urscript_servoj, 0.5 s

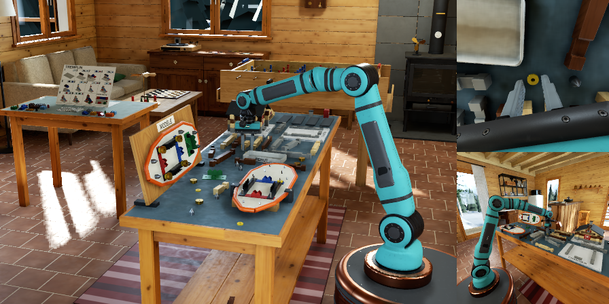R joints 45 17 93 0 70 56, 590 -529 26, 0 0 -100, 98 -19 0, 29. Base. Camera 965 1904 735, -11 -95 -28, -99 12 0
servoj([0.7846, 0.2916, 1.6242, -0.0013, 1.2253, 0.9793])
rq_move(189)
set_base([0.000, 0.000, 0.0000])

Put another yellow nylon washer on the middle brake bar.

servoj([0.7843, 0.2965, 1.6411, -0.0013, 1.2024, 0.9798])
set_base([0.000, 0.000, -0.0001])
